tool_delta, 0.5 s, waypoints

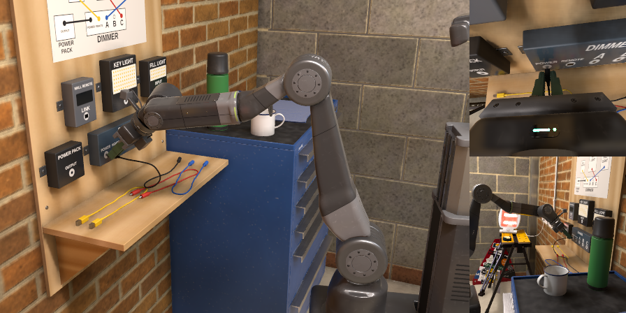R -316 466 1334, -66 70 28, 39 0 92, 11. Base. Camera 589, 0 33 94, 100 -1 0

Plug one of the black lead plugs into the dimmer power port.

R510500509500501500490 B500500500
